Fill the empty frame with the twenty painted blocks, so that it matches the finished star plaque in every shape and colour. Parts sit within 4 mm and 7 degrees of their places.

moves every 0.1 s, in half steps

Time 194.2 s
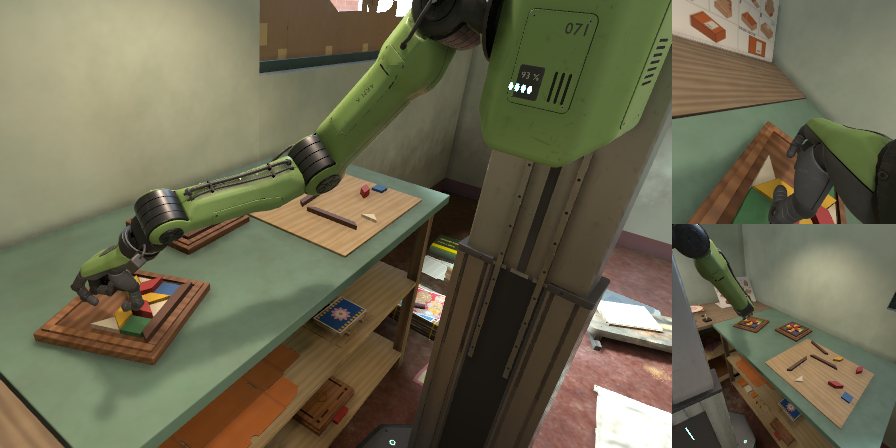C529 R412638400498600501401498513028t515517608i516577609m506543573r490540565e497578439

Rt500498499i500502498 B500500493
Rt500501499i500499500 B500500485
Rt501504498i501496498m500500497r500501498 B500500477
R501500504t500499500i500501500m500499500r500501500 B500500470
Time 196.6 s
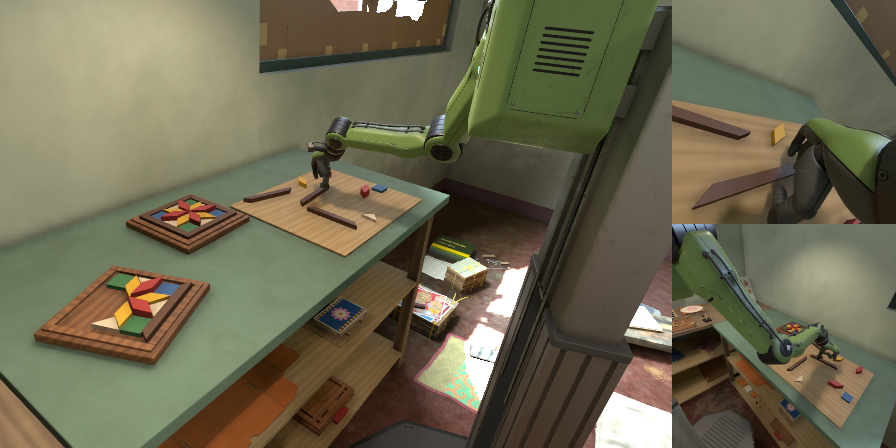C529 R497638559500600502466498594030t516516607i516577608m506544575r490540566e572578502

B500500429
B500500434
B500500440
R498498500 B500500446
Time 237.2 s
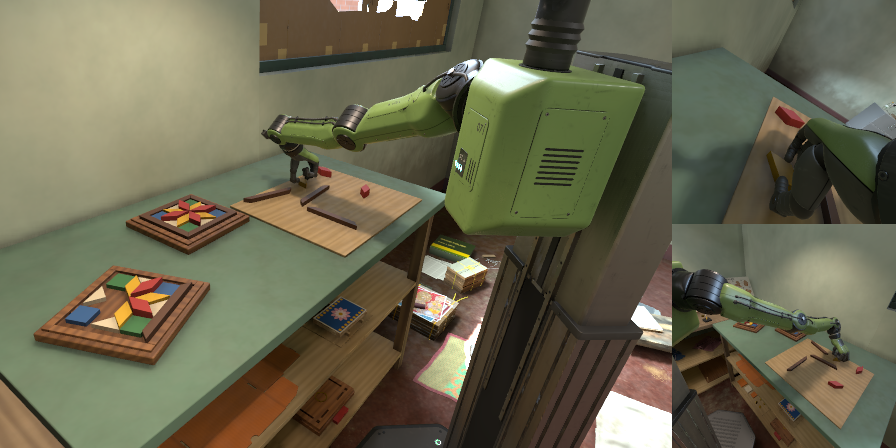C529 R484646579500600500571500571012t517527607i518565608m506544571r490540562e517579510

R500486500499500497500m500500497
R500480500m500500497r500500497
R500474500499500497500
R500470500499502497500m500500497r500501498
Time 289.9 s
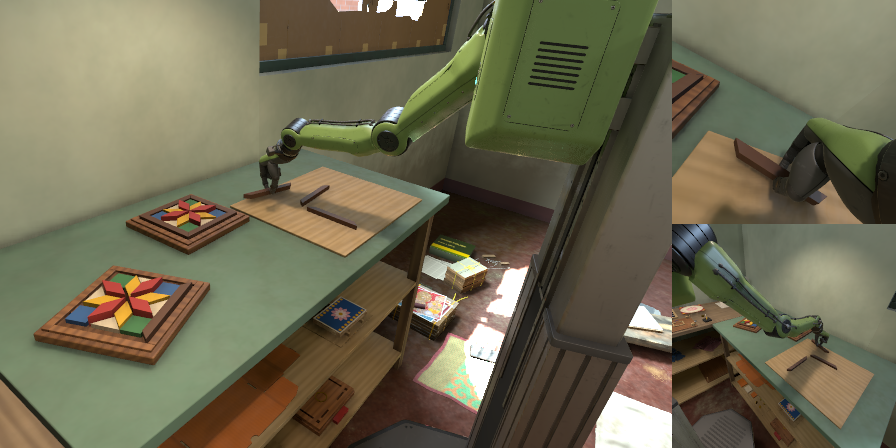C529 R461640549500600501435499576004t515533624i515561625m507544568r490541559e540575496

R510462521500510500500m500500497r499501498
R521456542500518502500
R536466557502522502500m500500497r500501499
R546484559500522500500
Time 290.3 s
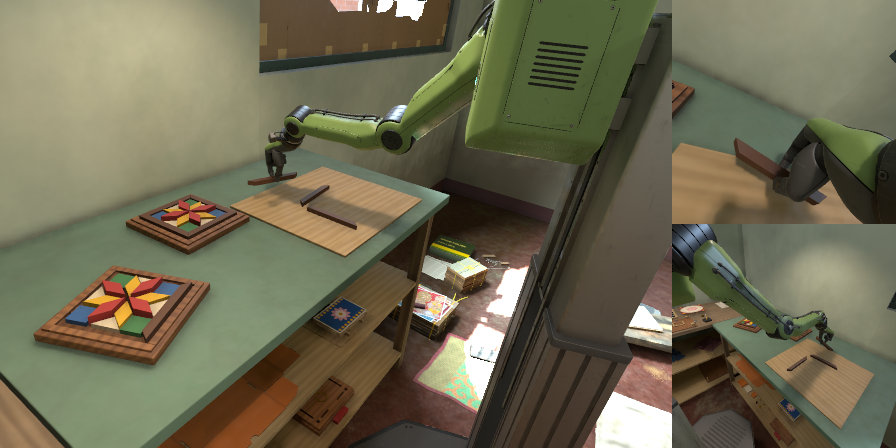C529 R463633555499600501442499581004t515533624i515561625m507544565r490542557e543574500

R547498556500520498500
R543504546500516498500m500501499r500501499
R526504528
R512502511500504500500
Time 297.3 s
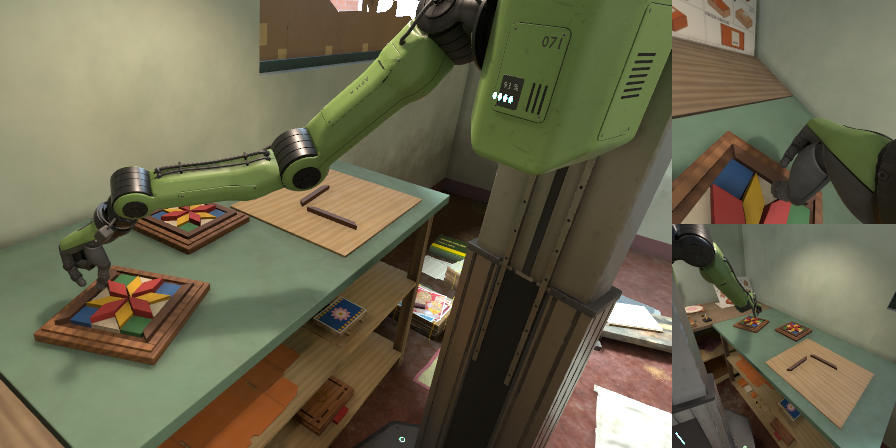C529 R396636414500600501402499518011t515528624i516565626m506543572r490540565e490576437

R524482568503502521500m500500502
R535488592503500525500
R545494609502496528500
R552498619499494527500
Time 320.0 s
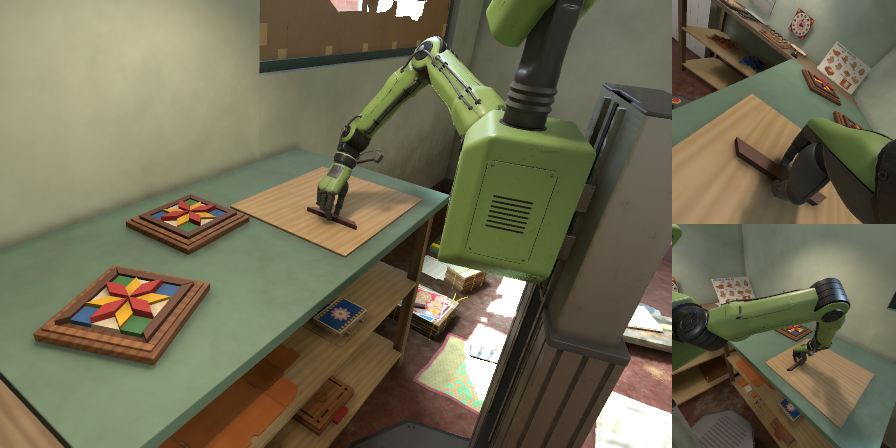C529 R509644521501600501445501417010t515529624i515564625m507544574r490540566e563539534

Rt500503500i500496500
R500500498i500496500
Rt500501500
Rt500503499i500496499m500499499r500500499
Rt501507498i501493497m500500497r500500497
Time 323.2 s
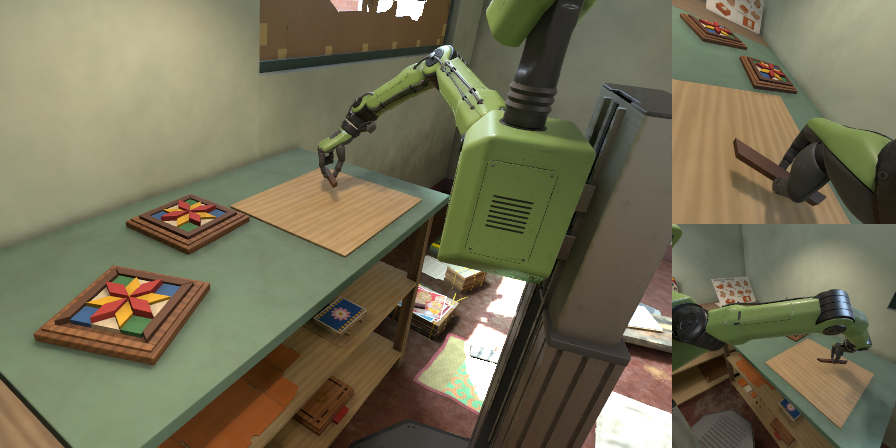C529 R505632566503600495402502480005t515532624i516560626m507544563r490543556e571544536

B500500507
B500500516
B500500526
B500500536
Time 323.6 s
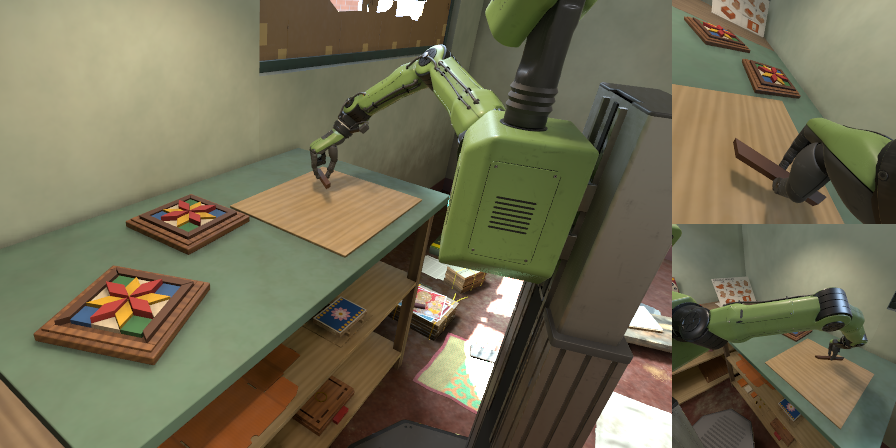C529 R497632562503600495403502475005t515532624i516560626m507544563r490543556e567544536

R497498497 B500500544
B500500551
B500500558
B500500565
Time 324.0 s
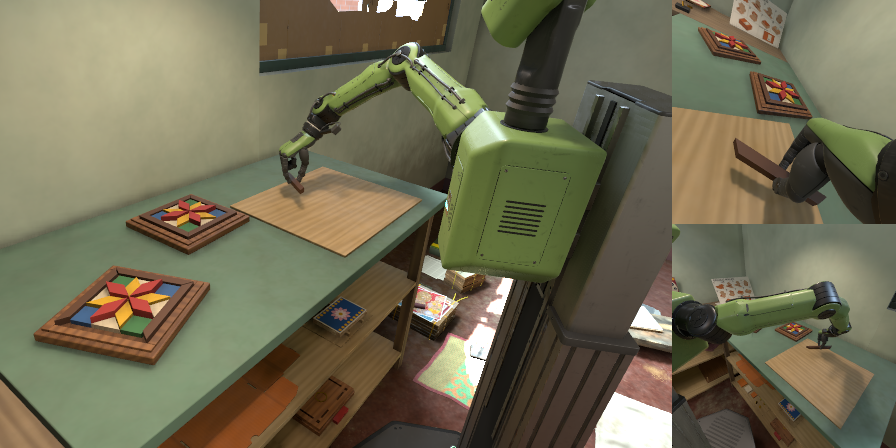C529 R475631546504600495408502460005t515532624i516560626m507544563r490543556e549544532

B500500570
B500500575
R499500497 B500500580
B500500584
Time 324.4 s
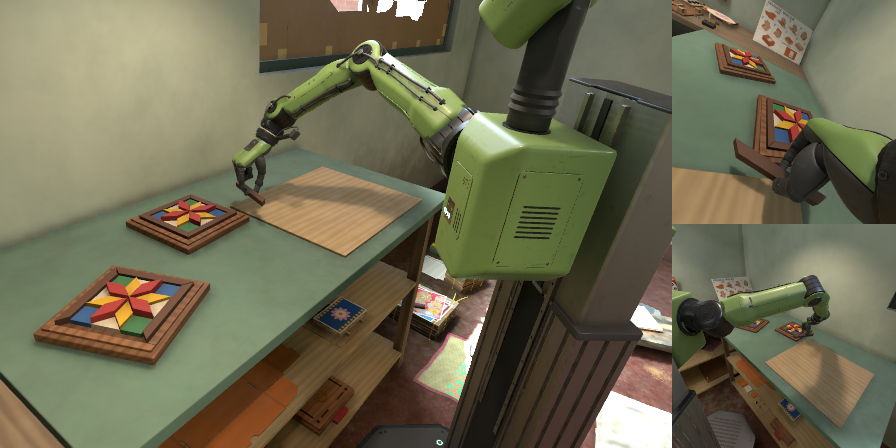C529 R448631519505600496419502442005t515532624i516560626m507544563r490543556e524544521

B500500585
B500500587
B500500587
B500500588
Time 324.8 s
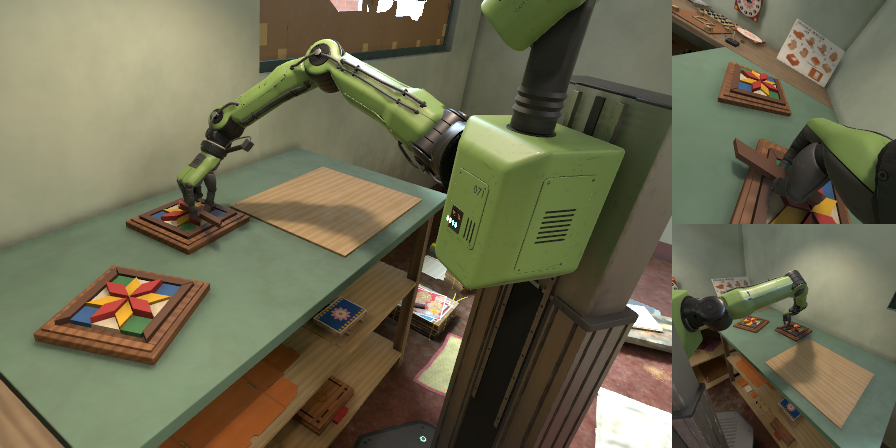C529 R425632481506600498436502423005t515532624i516560626m507544563r490543556e499543502

Rt502508498m500501500 B500500587
B500500584
B500500580
B500500576
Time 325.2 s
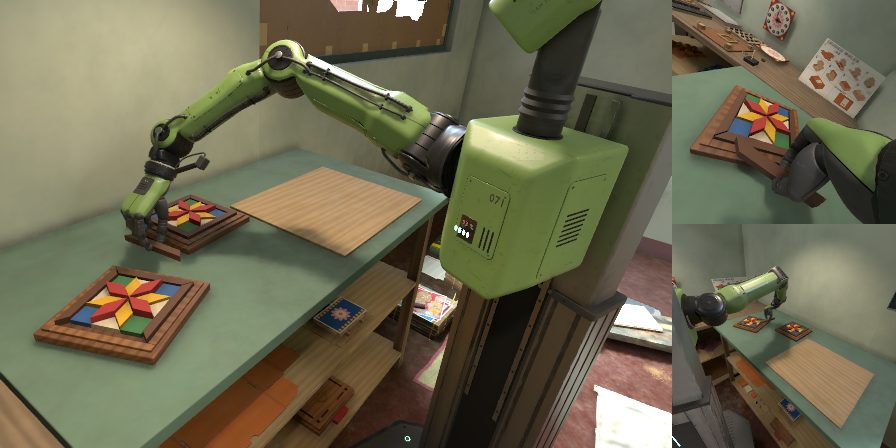C529 R413632446506600499453502412005t516532624i516560626m507545563r490543556e479543478

B500500571
B500500566
B500500559
R501498502 B500500552
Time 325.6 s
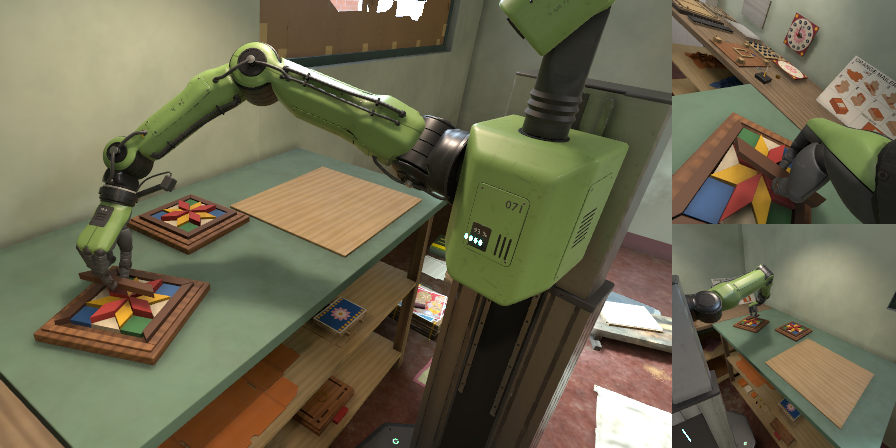C529 R409632409506600501472502404005t516532624i516560626m507545563r490543556e467543457

B500500544
R499500502 B500500535
B500500527
B500500518
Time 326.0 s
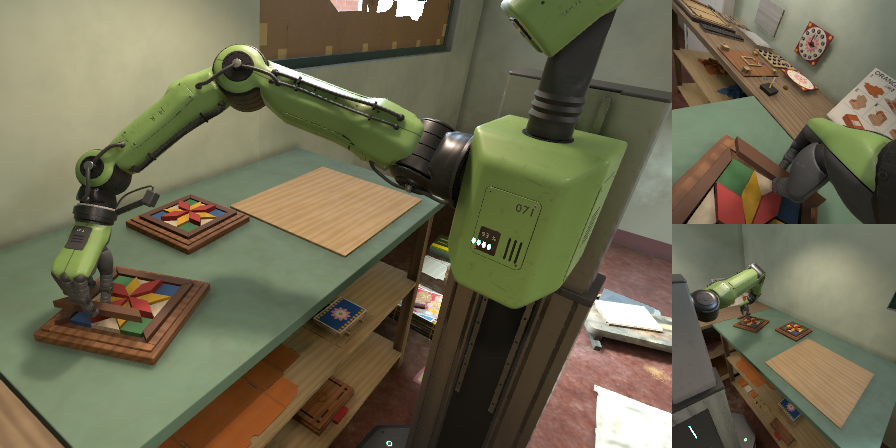C529 R410632392506600501482502402005t516532624i516560626m507545563r490543556e463544444

R500500502 B500500509
hold
hold
hold
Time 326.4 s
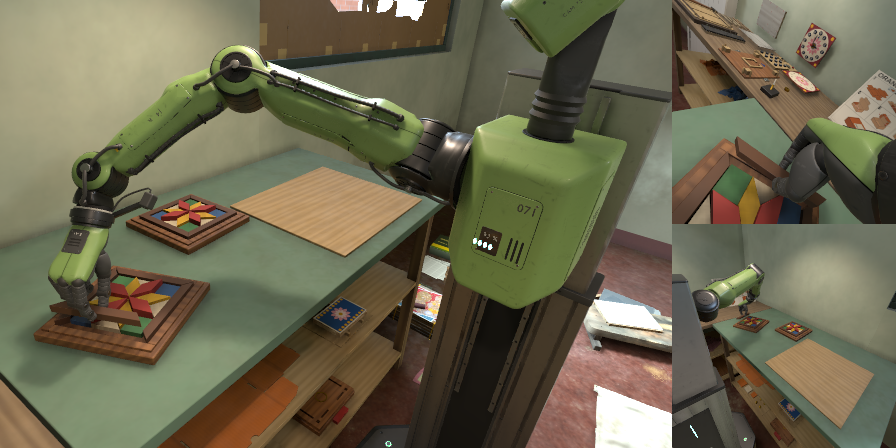C529 R410632391506600501483502402005t516532624i516560626m507545563r490543556e462544442

hold
R502502489506496501500
R502506481511494504500
R503512483509494506500
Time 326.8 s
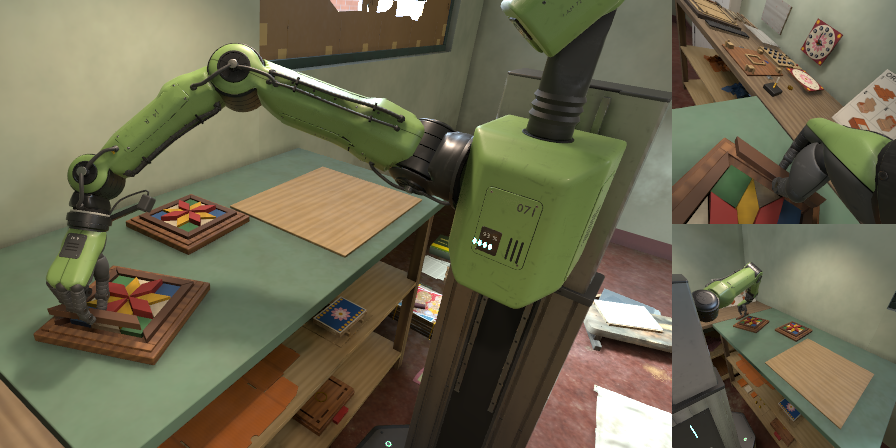C529 R410632389504600506485506401005t516532624i516560626m507545563r490543556e462543439

R504516491503498505500
R504518499501500506500
R502520502503500505500
R502520500507500505500
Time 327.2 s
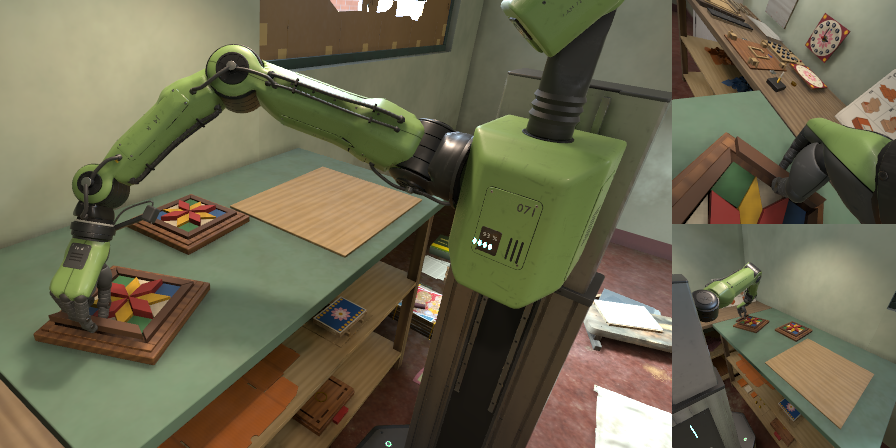C529 R411637389500600508485508401005t516532624i516560626m507545563r490543556e462543437

R501518496509500502500
R501514496508500500500
R500510498
R499506504500500500500
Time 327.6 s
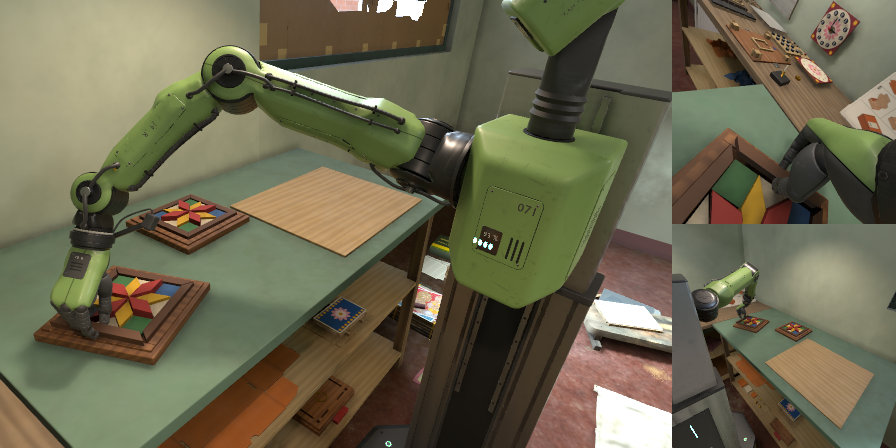C529 R411639389500599513485512402005t516532624i516560626m507545563r490543556e461543434

R502502508496500501500t500507498
R502498512494500501500
R503498514494500499500
R502498512494500499500
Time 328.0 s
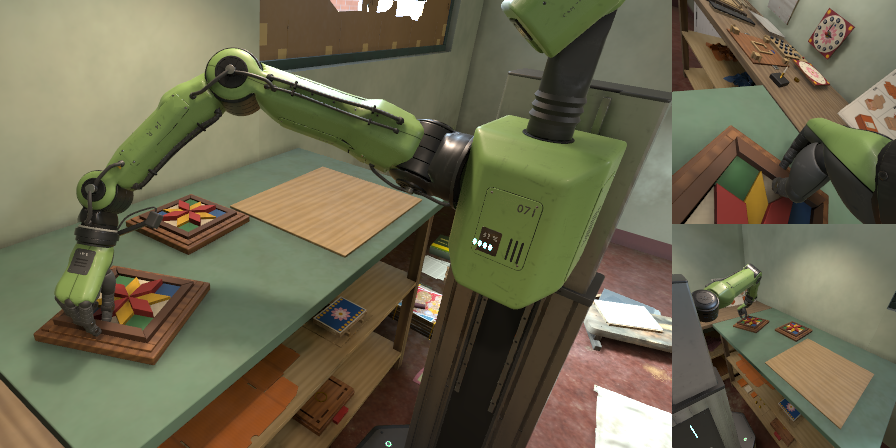C529 R411639391500600509485508401005t516532624i516560626m507545563r490543556e461544438

R502500508
R503500504
hold
hold
R500500502t500504499i501496499
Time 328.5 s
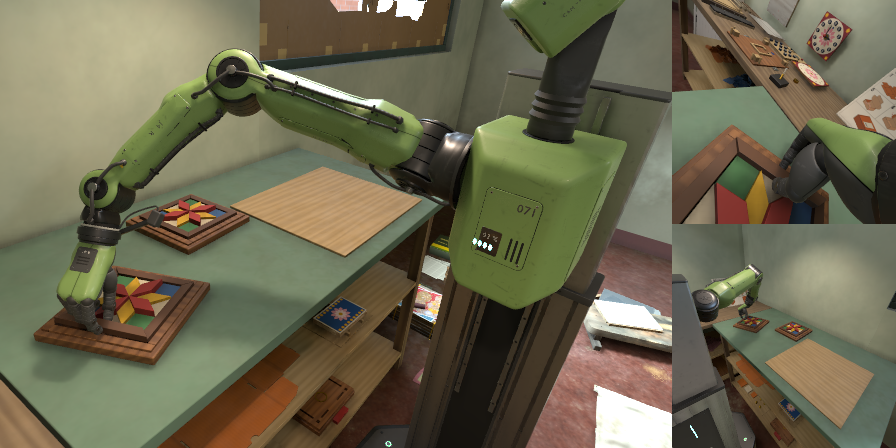C529 R411639392500600507486507401005t516532624i516560626m507545563r490543556e462545440

Rt500501500i500500501
Rt500498500i500501500
Rt500497500i500502499
Rt500496500i500503499
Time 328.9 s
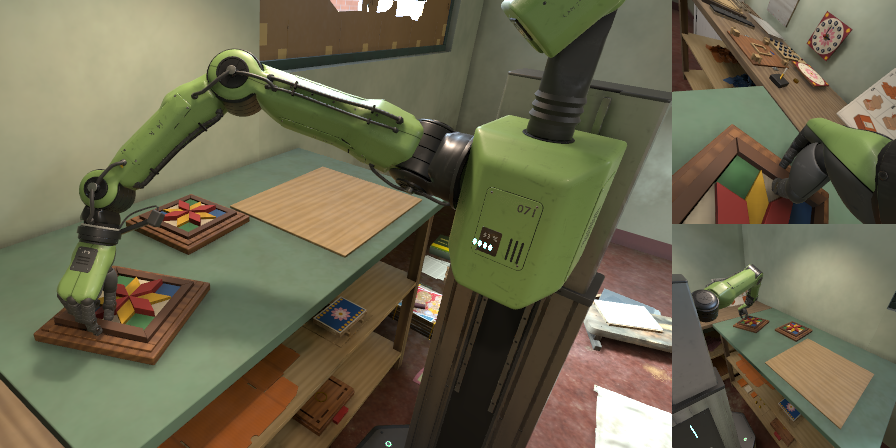C529 R411639392500600507486507401008t516530624i516562626m507545563r490543556e462545440

hold
Rt500499500i499503500m500500502r500499503
Rm500498507r500498506
R502496500498500500500m499499504r500498508
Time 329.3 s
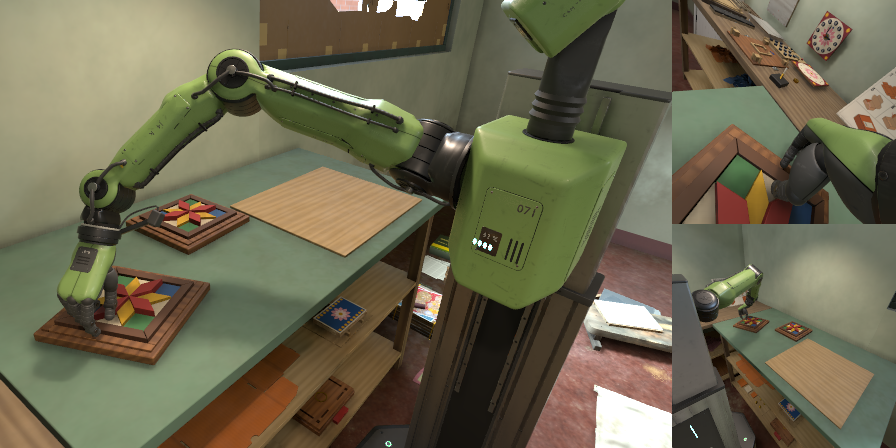C529 R411639392500600507486507401012t515528624i515566625m507544565r490541558e462545440

R502494500498500498500m499499507
R500488500497500496500r500500504
R498484500497500496500m500500505
R498478500497500495500r500500502
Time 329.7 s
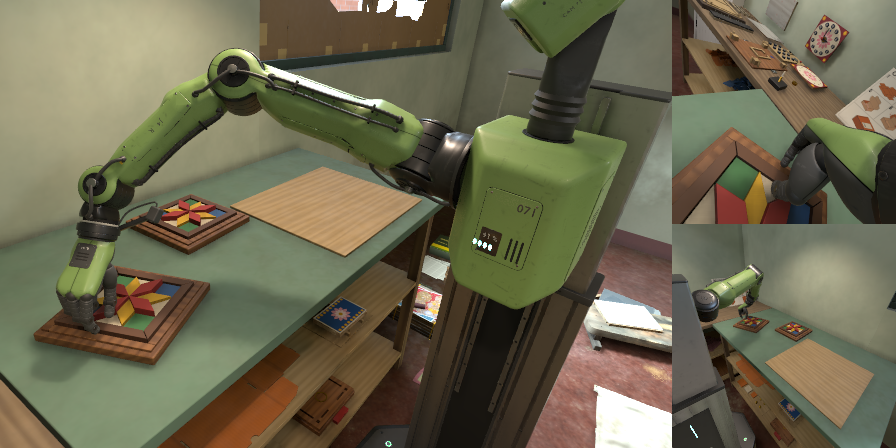C529 R411637392502600505486506401012t515528624i515566625m506543572r490540565e462545441

R500474500497498495500m500500502
R494468511495496495500
R483462530495494495500m500500501
R470452555495492495500
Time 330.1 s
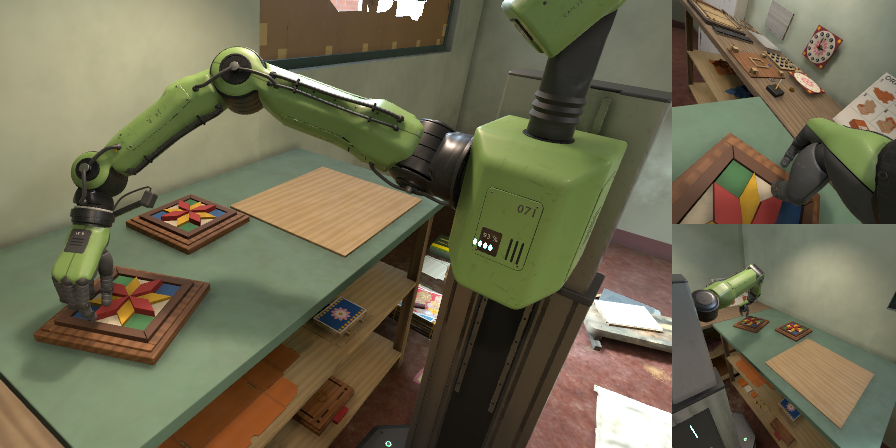C529 R410631394506600502488503401011t515528624i515566625m506543574r490540566e462545442

R463444572493492495500
R462440585493492497500
R463438593496492501500
R466440594499494504500
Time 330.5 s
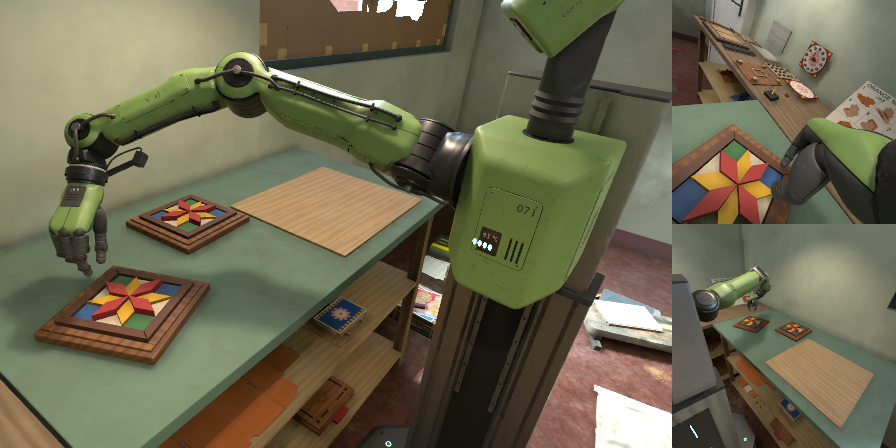C529 R402619411507600498494498400011t515528624i515566625m506543574r490540566e463547447

R470442594499496506500
R476448584500498508500
R483456569502500508500
R489470545501500506500
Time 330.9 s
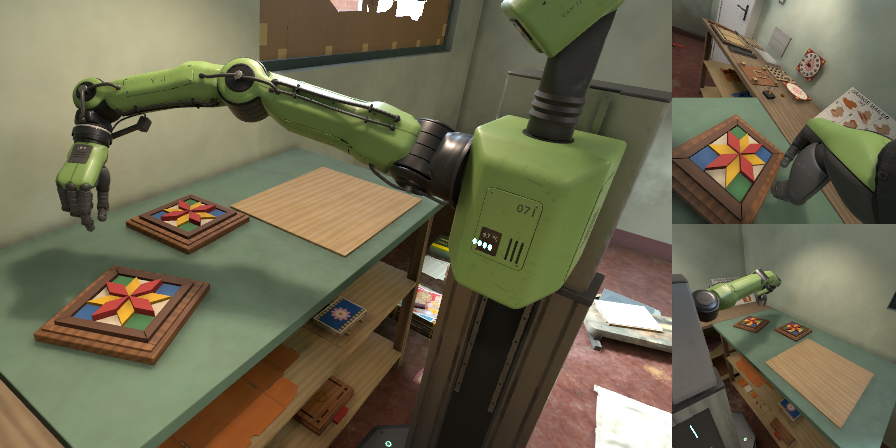C529 R397608428502600497496497400011t515528624i515566625m506543574r490540566e463550450

R496486521
hold
hold
hold
hold
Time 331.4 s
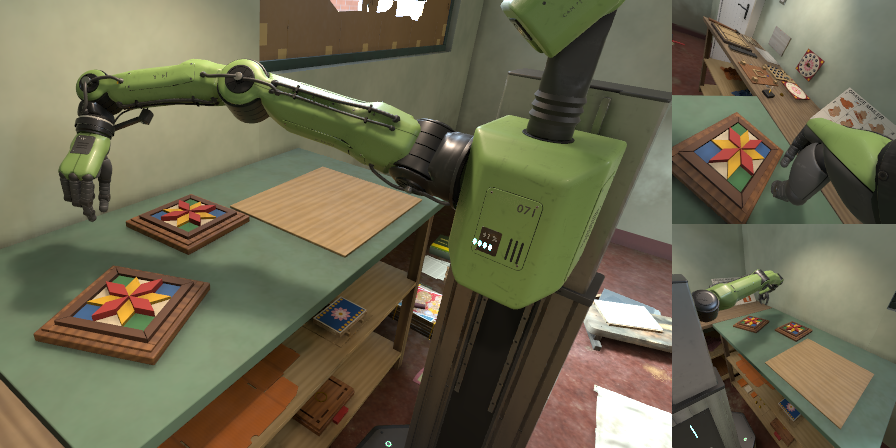C529 R396607431501600498496498400011t515528624i515566625m506543574r490540566e463550450

hold
hold
R500498498
hold
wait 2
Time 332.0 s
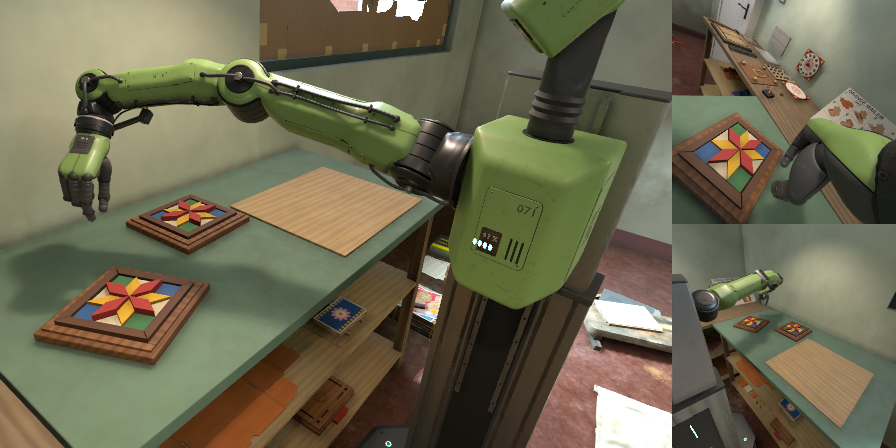C529 R396606430501600498496498400011t515528624i515566625m506543574r490540566e463550450

hold
hold
hold
hold
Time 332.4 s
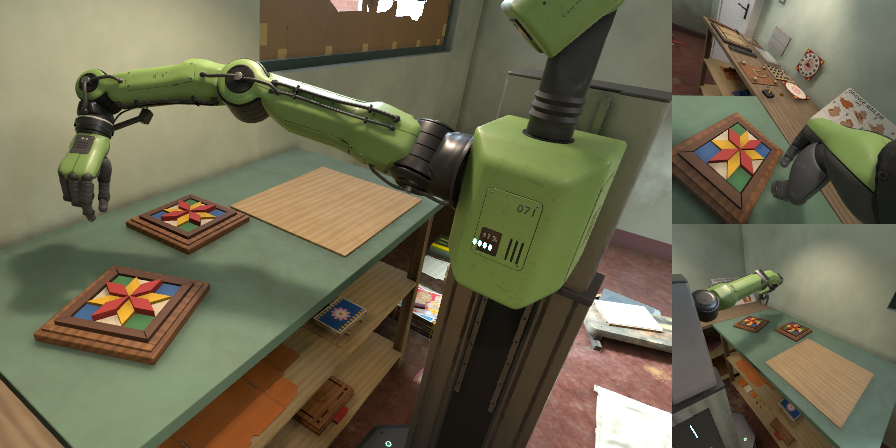C529 R396606430501600498496498400011t515528624i515566625m506543574r490540566e463550450

done
